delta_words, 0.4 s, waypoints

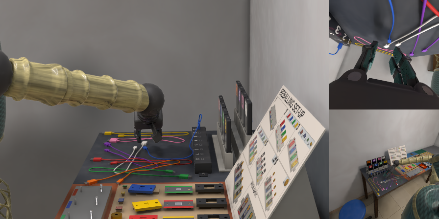R -63 459 1614, -5 62 78, -100 0 -7, 42. Base. Camera 521, -1 23 97, 100 3 0

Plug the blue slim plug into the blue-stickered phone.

R left 8 down 15 away 17 tipaway 9 ccw 12 tipleft 1 close 22 B500500500
